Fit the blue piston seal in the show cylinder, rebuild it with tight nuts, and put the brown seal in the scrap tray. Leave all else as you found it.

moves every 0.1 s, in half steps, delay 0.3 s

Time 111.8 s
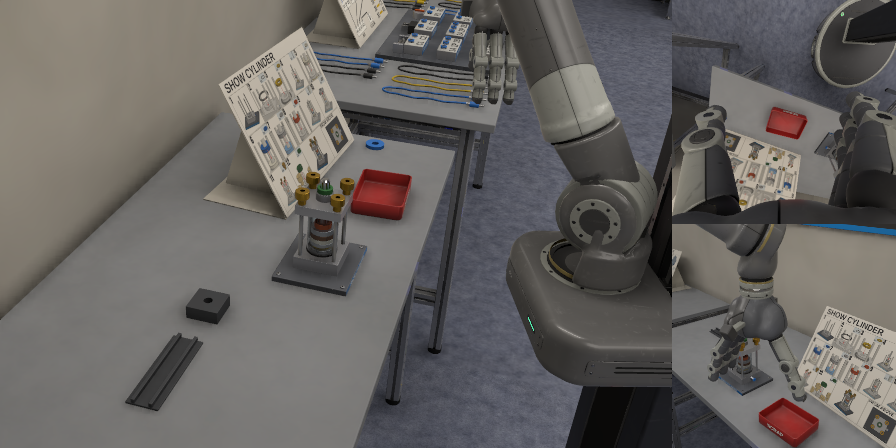C531 R581635626500600500504500400152t500408676i530590678m500590678r470590678e563552529

hold
R498500499
B500500499
B500500498
R498500499 B500500497
B500500496
R496500499500498500500 B500500495
R494500498 B500500495
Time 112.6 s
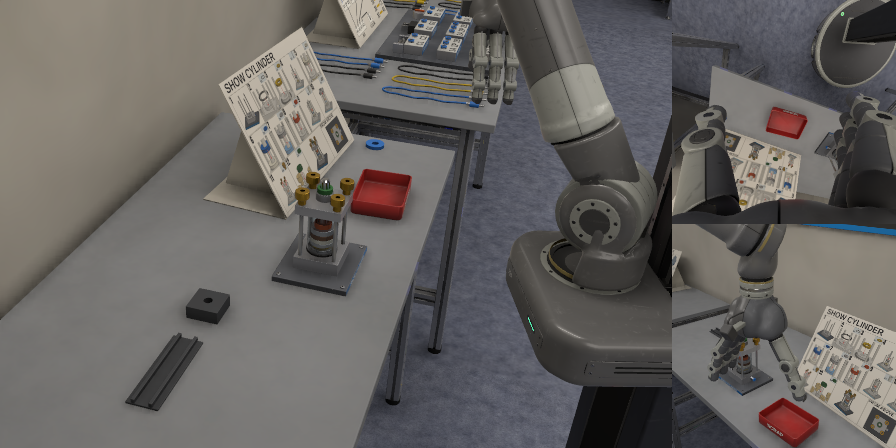C531 R582635626500600500504500400152t500408676i530590678m500590678r470590678e563552530

R491500497500498500500 B500500494
R489500496500498500500 B500500493
R489500496500498500500 B500500492
R489498496500498500500 B500500491
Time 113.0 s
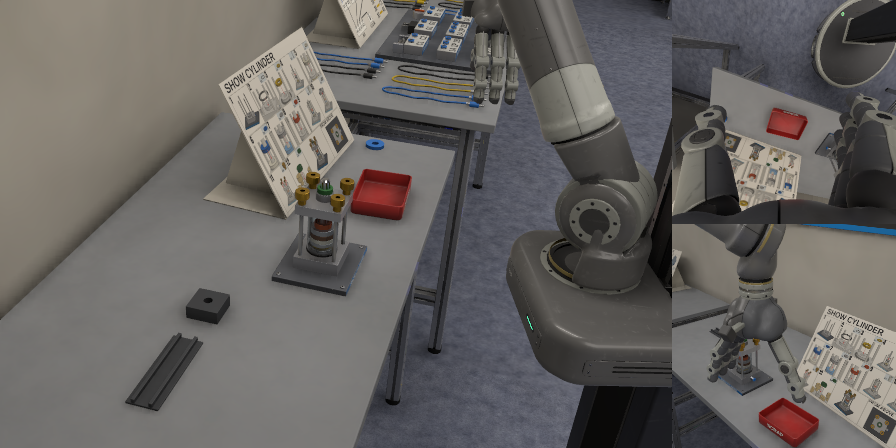C531 R582635626500600500504500400152t500408676i530590678m500590678r470590678e563552530

R487498495500496500500 B500500490
R484500497500496500500 B500500490
R482500496500496500500 B500500489
R480500495500496500500 B500500488
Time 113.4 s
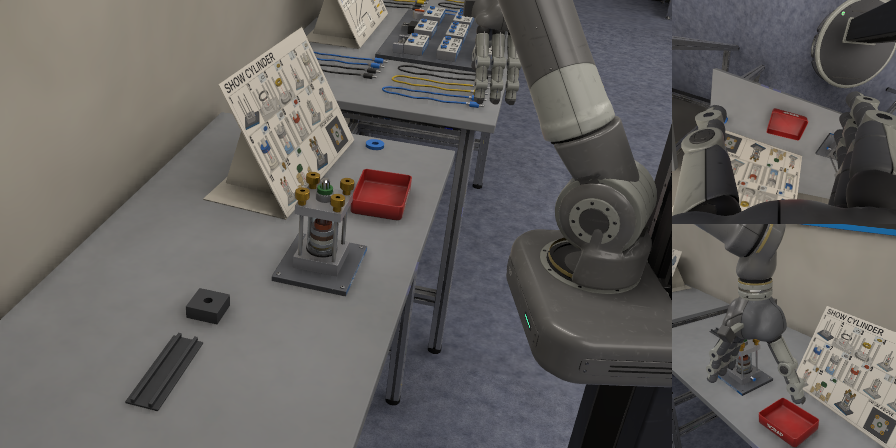C531 R583635626500600500503500400152t500408676i530590678m500590678r470590678e564551530

R479500493500496500500 B500500487
R479500493500496500500 B500500487
R477498494500494500500 B500500486
R475498493499494502500 B500500485
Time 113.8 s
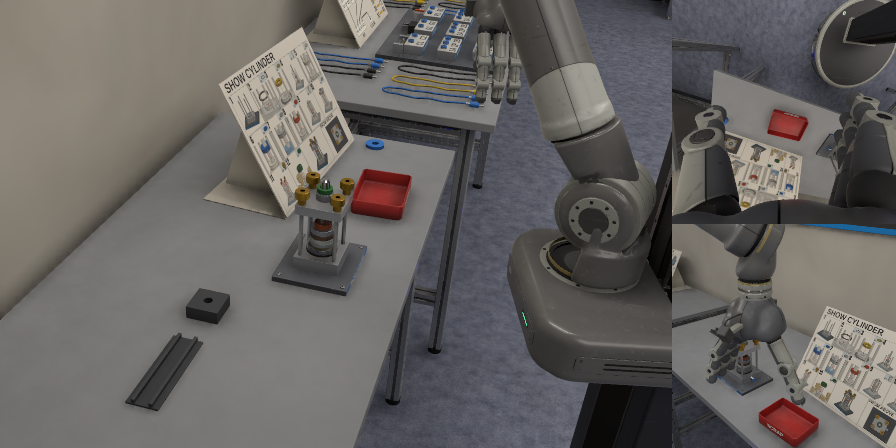C531 R584635626500600500502500400152t500408676i530590678m500590678r470590678e564551530

R475500493499494502500 B500500484
R473502493500494500500 B500500484
R469500491500494500500 B500500483
R469500491500494500500 B500500482
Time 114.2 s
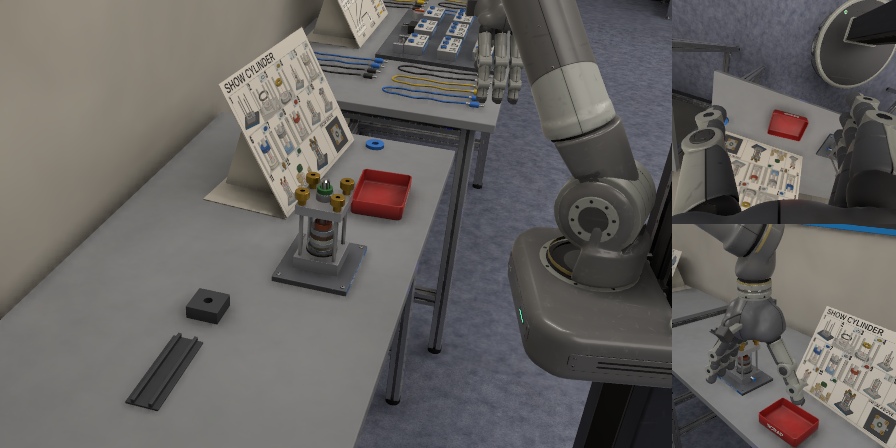C531 R584635626500600500502500400152t500408676i530590678m500590678r470590678e565551531

R471500492500494500500 B500500482
R469500491500492500500 B500500482
R465500490500492500500 B500500481
R465500490500492500500 B500500480
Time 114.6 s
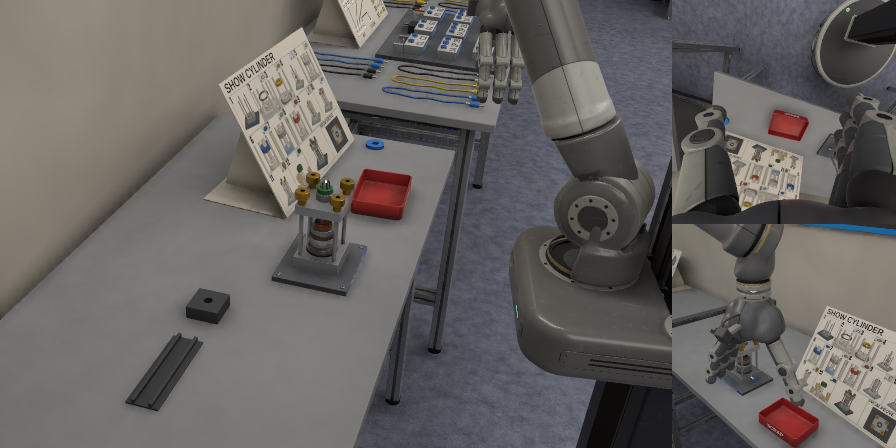C531 R585635626500600500502500400152t500408676i530590678m500590678r470590678e566550531

R465500490500492500500 B500500479
R465498490500492500500 B500500479
R463498491500492500500 B500500479
R461500491499492502500 B500500478
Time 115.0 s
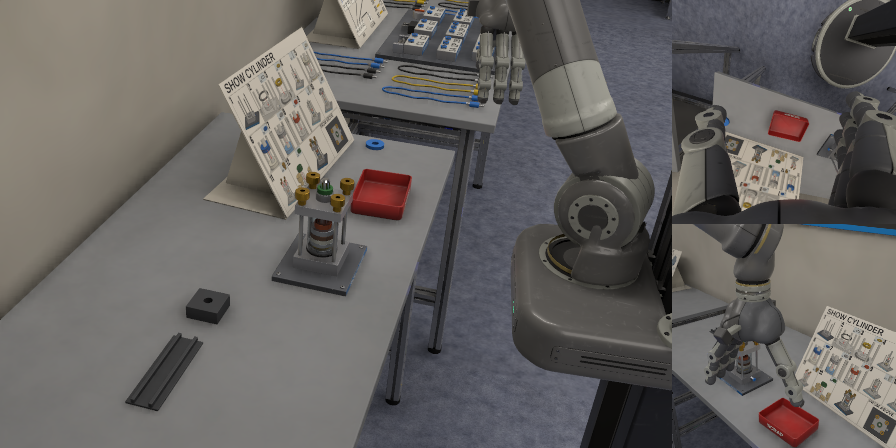C531 R585635627500600500502500400152t500408676i530590678m500590678r470590678e566549531

R459502490499492502500 B500500478
R460500488500492500500 B500500477
R458500487500492500500 B500500477
R459500490500490500500 B500500477
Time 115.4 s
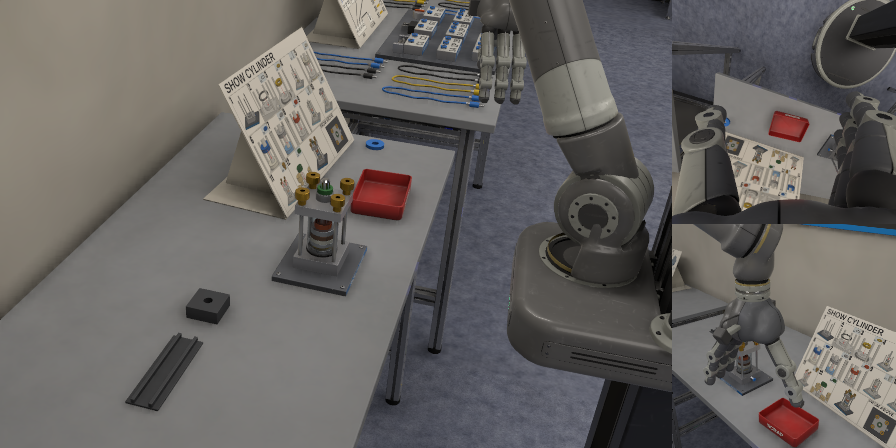C531 R586635627500600500501500400152t500408676i530590678m500590678r470590678e568549531

R459500490500490500500 B500500477
R458500487500490500500e501494485 B500500476
R456500487498490499500e501494485 B500500476
R457498489500492500500 B500500476
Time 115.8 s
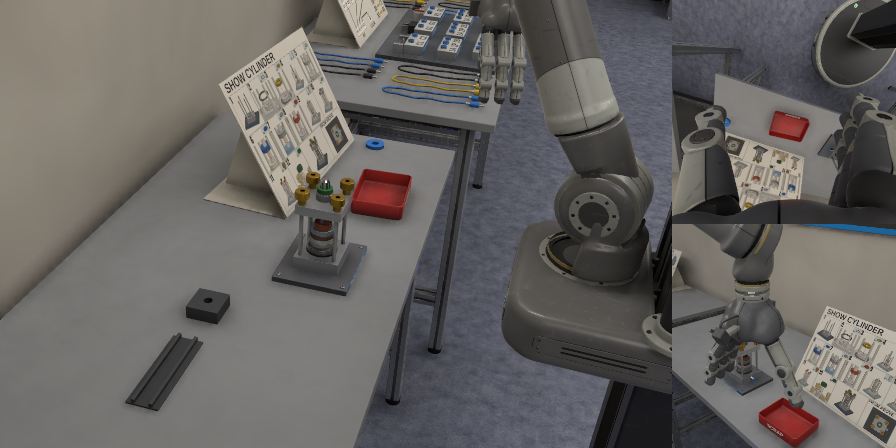C531 R586635627500600500501500400152t500408676i530590678m500590678r470590678e569548531

R455498490499492502500 B500500476
R454500486499490502500 B500500475
R456500487500490500500 B500500475
R455500489500490500500 B500500475
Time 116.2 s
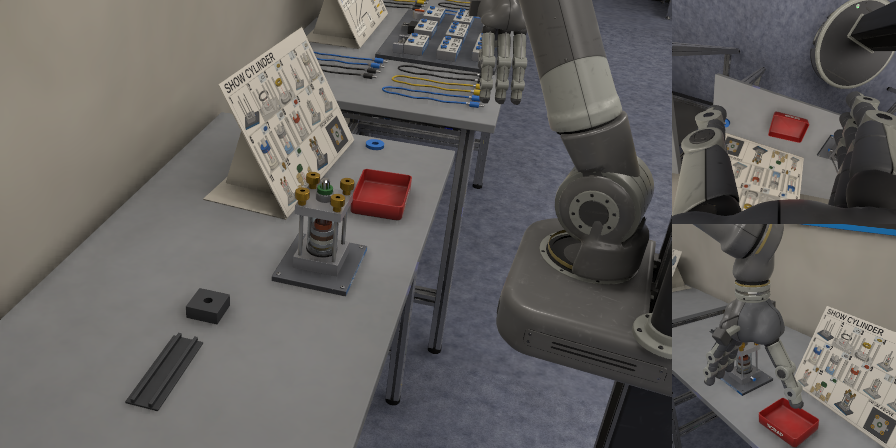C531 R586635627500600500501500400152t500408676i530590678m500590678r470590678e571547531

R453500488500490500500 B500500475
R453500488500490500500 B500500475
R454500486500490500500 B500500475
R456500487500490500500 B500500476
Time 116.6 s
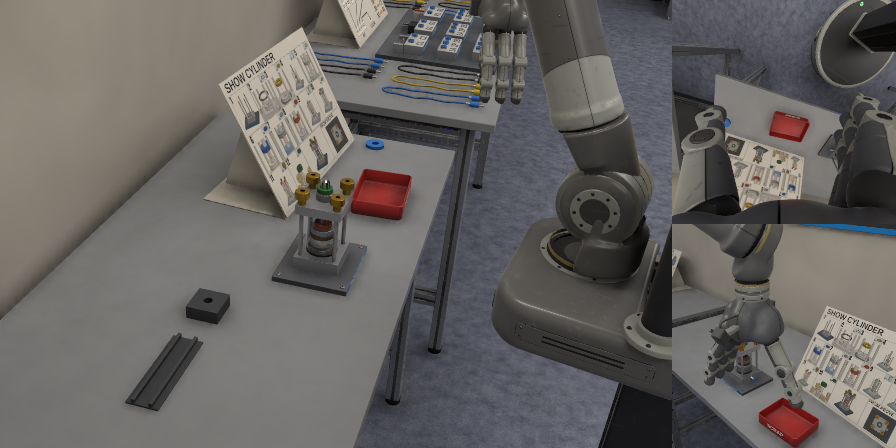C531 R586635627500600500501500400152t500408676i530590678m500590678r470590678e573546531

R455500489499490502500 B500500476
R453500488499490502500 B500500475
R453500488500490500500 B500500475
R455500489498490499500 B500500476
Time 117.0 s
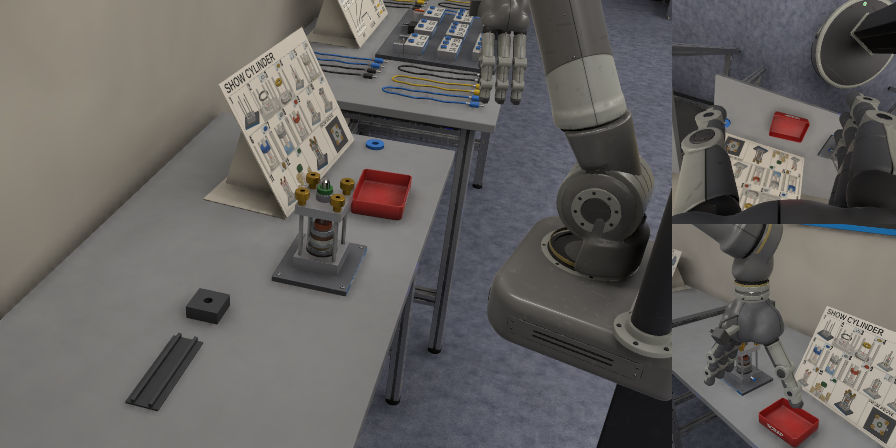C531 R586635627500600500501500400152t500408676i530590678m500590678r470590678e574545530

R455500489498490499500 B500500476
R455500489500490500500 B500500476
R456500487500490500500 B500500476
R456500487499490502500 B500500477
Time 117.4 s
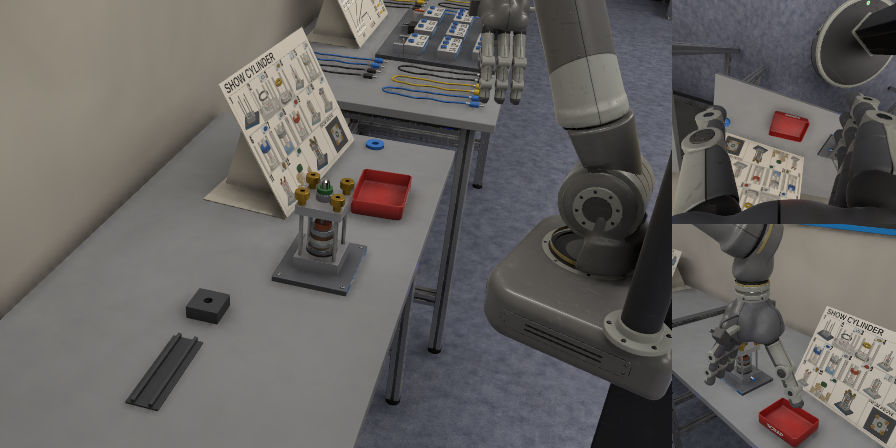C531 R586635627500600500501500400152t500408676i530590678m500590678r470590678e576545531

R455500489499490502500 B500500477
R457500489500492500500 B500500477
R458500487500492500500 B500500478
R458500487500490500500 B500500479
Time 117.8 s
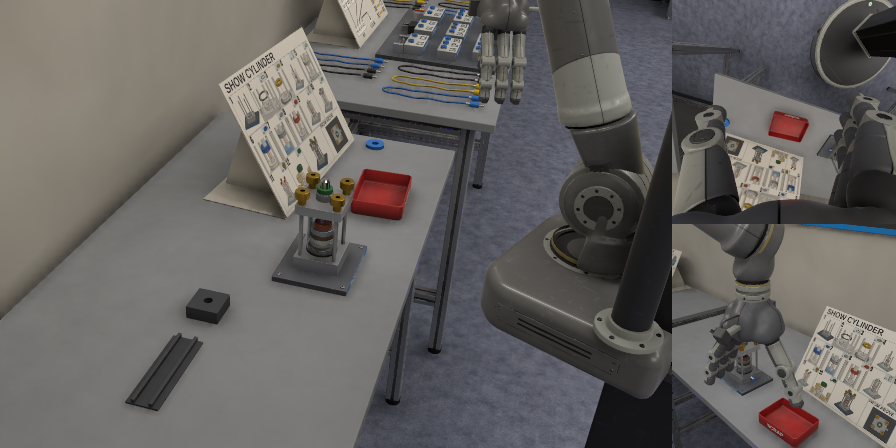C531 R585635627500600500502500400152t500408676i530590678m500590678r470590678e578544531

R459500490500490500500 B500500479
R461500491500492500500 B500500479
R462498489500492500500 B500500479
R462498489500492500500 B500500480
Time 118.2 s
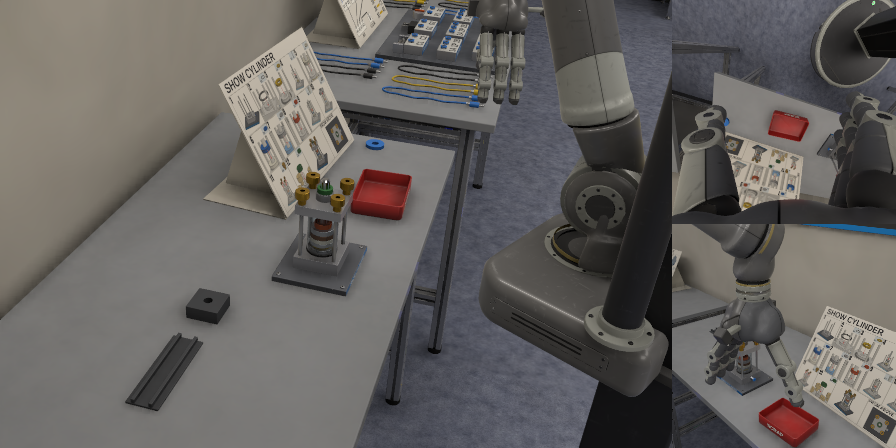C531 R585635626500600500502500400152t500408676i530590678m500590678r470590678e579543530

R463500489499492502500 B500500481
R463500491499492502500 B500500481
R463500491500492500500 B500500481
R465500490500492500500 B500500482
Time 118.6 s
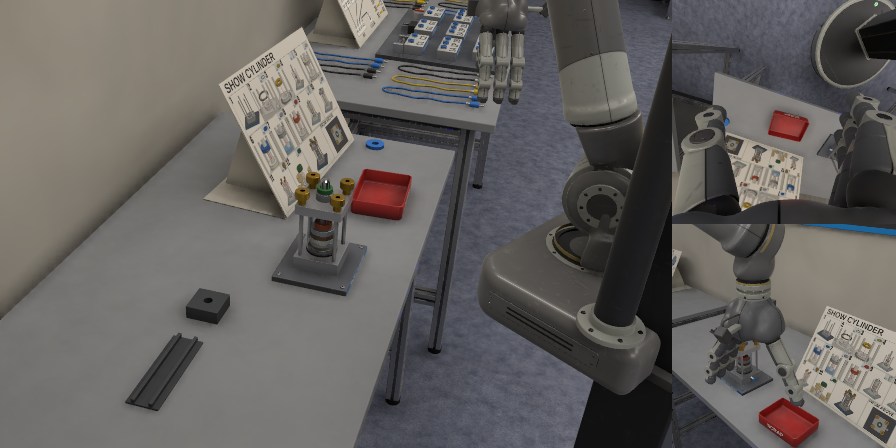C531 R585635626500600500502500400152t500408676i530590678m500590678r470590678e581543530

R465500490500492500500 B500500483
R467500491500492500500 B500500484
R467500491500492500500 B500500484
R469500491500494500500 B500500485
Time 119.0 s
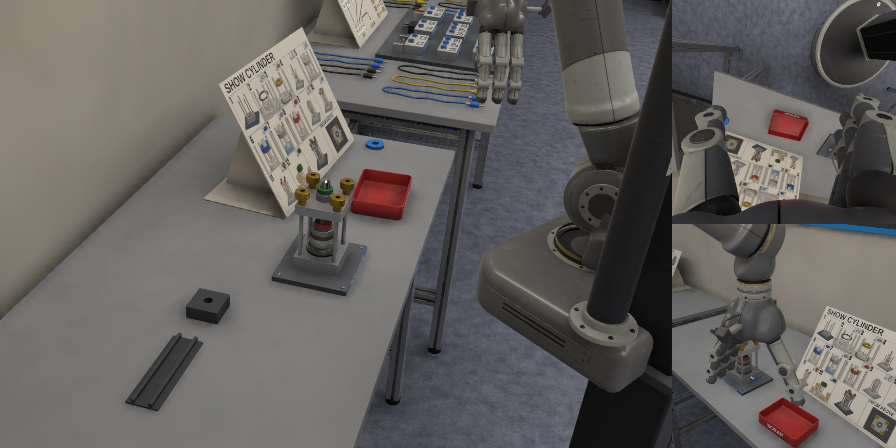C531 R584635626500600500502500400152t500408676i530590678m500590678r470590678e582542530

R473500493500494500500 B500500486
R473500493500494500500 B500500486
R473500493500494500500 B500500487
R475500491499494502500 B500500488
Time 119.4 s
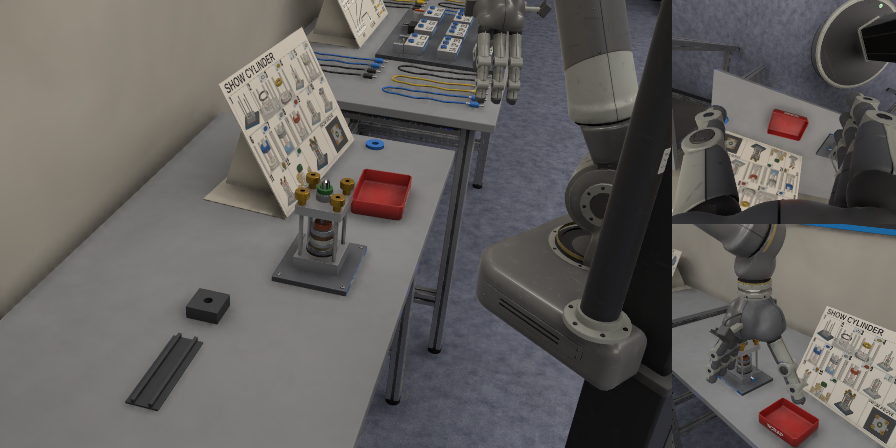C531 R583635626500600500503500400152t500408676i530590678m500590678r470590678e583542530

R475500491499494502500 B500500489
R479500495500496500500 B500500489
R480500495500496500500 B500500490
R480500495500496500500 B500500491
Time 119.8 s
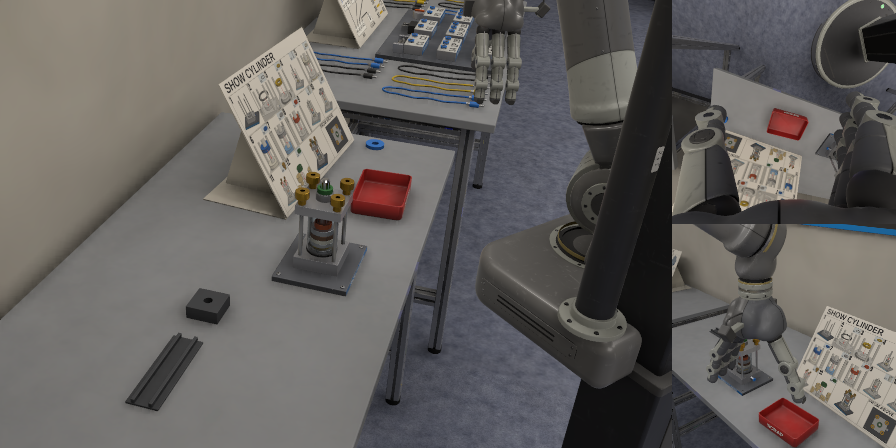C531 R583635626500600500504500400152t500408676i530590678m500590678r470590678e585542530

R481500493500496500500 B500500492
R483500494500496500500 B500500493
R484500497 B500500494
R486500497500498500500 B500500495
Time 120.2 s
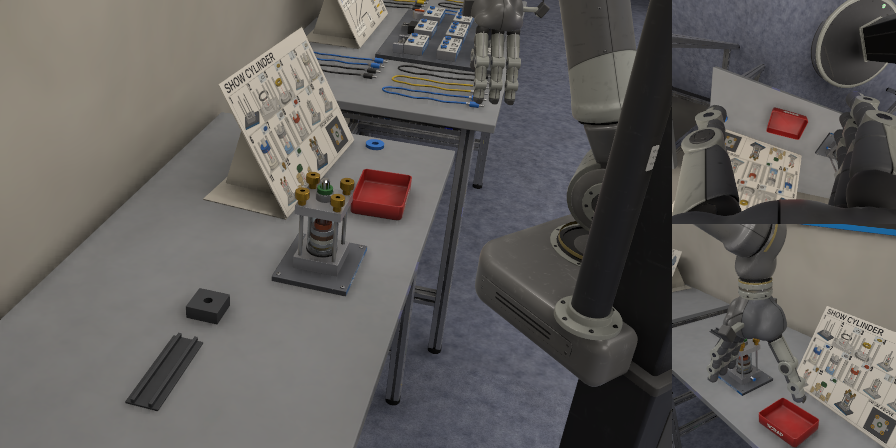C531 R582635626500600500504500400152t500408676i530590678m500590678r470590678e585542530

R489500496500496500500 B500500495
R491500497 B500500496
R492500497 B500500497
R492500497500498500500
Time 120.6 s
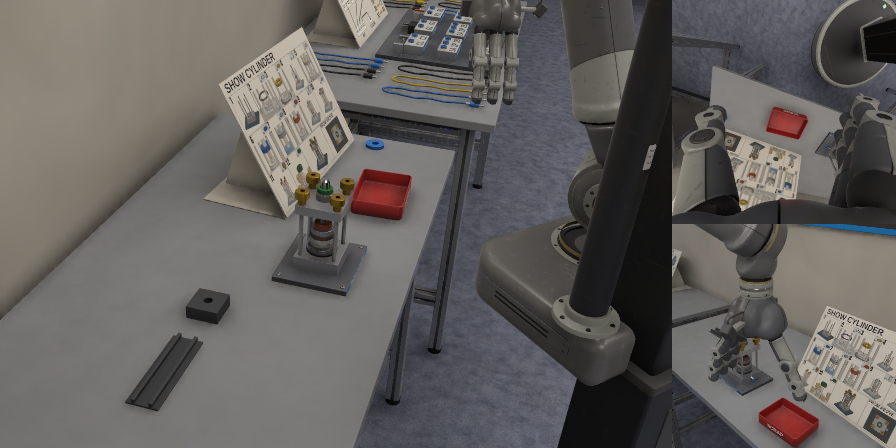C531 R581635625500600500504500400152t500408676i530590678m500590678r470590678e586541529

R494498498 B500500499
R506498500500502500500
R513500498 B502500500
R512500491 B506500500
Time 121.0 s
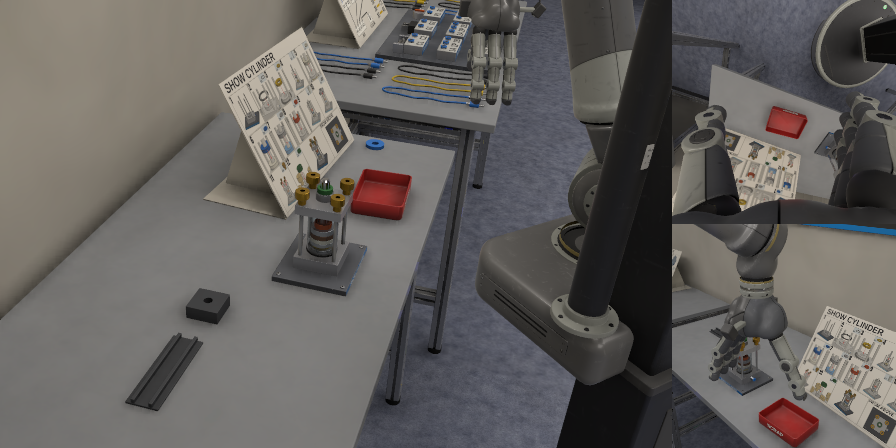C531 R580635625500600500505500400152t500408676i530590678m500590678r470590678e586541529

R509500486 B509500500
R508500482 B511500500
R512500479 B512500500
R514500477 B513500500
